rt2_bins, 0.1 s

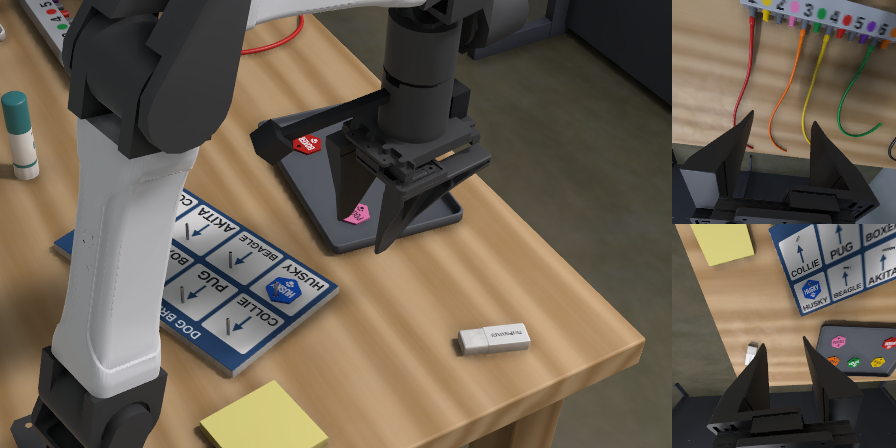R 342 -232 935, -1 1 -100, -13 99 1, 48. L 397 295 928, -7 1 -100, 2 100 1, 75. Camera -58 -820 1571, 40 63 -67, 86 -50 4

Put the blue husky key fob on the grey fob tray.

0 119 140 120 128 129 136 92 128 128 128 128 128 128 0
